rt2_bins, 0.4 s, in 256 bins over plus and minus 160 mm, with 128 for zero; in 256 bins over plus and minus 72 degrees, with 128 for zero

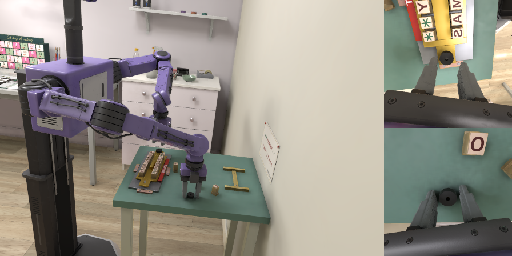R 579 -93 16, 0 0 -100, 95 32 0, 40. L 356 171 82, 0 0 -100, -99 17 0, 37. Base. Camera 730 -1012 666, -17 91 -38, 97 22 10

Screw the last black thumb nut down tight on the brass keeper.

0 128 128 128 128 128 128 255 128 128 128 128 128 128 155 128 128 128
